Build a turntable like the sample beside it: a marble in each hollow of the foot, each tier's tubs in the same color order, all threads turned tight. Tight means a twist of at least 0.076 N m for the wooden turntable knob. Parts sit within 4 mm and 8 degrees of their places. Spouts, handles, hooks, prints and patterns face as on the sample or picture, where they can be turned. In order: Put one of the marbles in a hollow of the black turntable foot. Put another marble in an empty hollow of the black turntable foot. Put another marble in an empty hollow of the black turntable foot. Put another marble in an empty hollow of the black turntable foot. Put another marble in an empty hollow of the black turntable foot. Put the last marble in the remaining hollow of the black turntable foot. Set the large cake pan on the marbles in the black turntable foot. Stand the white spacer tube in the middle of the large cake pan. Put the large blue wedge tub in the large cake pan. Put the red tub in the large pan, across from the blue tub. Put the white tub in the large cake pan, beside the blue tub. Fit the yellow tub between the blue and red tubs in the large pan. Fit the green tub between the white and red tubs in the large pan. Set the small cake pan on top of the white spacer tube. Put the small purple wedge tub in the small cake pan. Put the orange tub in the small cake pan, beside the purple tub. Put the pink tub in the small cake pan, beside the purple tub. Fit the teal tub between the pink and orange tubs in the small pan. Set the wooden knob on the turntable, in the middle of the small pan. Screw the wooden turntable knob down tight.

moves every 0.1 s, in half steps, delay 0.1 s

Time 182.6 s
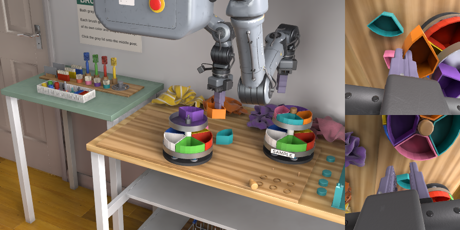C524 R606646633500600500493500400024e566614556 L549664633500600500425500433003e494554661

L516482459500536500500e517500483
L510482458500536500500e510506487
L501482460500538500500e512492490
L497482464500538500500e512484493
L488482469500536500500e500498500
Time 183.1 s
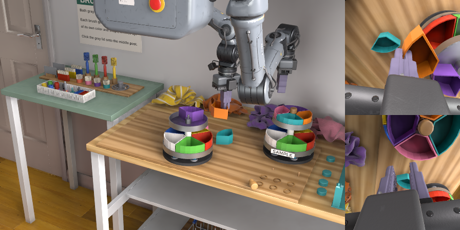C524 R606646633500600500493500400024e566614556 L553659621500600500407500464003e500552657

L480480472500536500500e492504506
L470482475498536501500e493492511
L464482478498536501500
L461482480500536500500
L459486481500534500500
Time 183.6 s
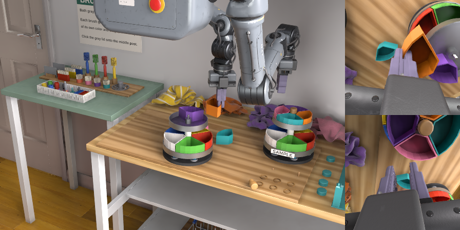C524 R606646633500600500493500400024e566615556 L546653614500600499400500499003e499550659

L465502485500528500500
L474520487500520500500
L487530493498512501500
L495532497
L498520501
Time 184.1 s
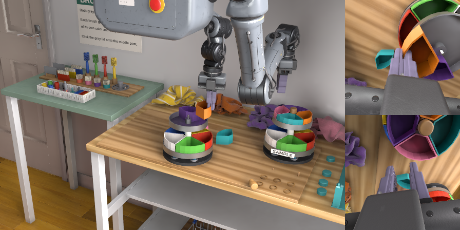C524 R606646633500600500493500400024e566615556 L538657610500600499403500523003e497551660

L500508500502500499500
hold
hold
L493498501498502501500
L487498503
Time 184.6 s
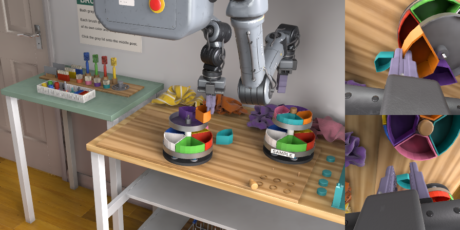C524 R606645633500600500493500400024e566615556 L538658610500600499403500523003e497552660

L485500504
L485504504
L488510502
L496516501
L500522500
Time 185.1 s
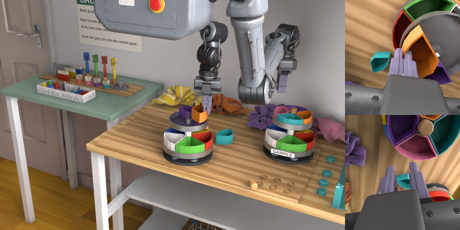C524 R606645633500600500493500400024e566615556 L534659611500600499403500524003e495552661

L502524499
L502522499
L500516500500500500521
L498508501
hold
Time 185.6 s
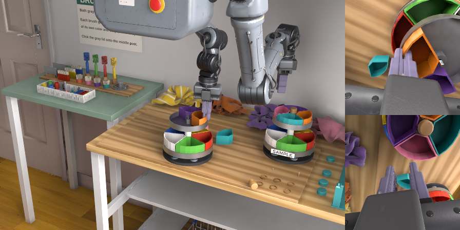C524 R606645633500600500493500400024e566615556 L534665611500600499403500524003e495556660

hold
hold
hold
hold
hold
L500484500
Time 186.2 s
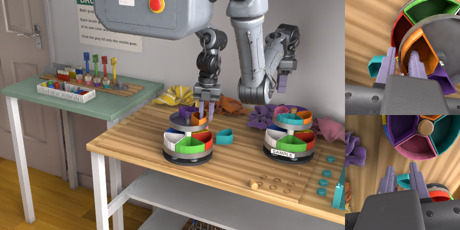C524 R606645633500600500493500400024e566615556 L534665611500600499403500523024e495556660

L503468500
L510456502500496500500
L518452506500488500500e507470502
L532472510500480500500e510478497
L541498513500472500500e513502487
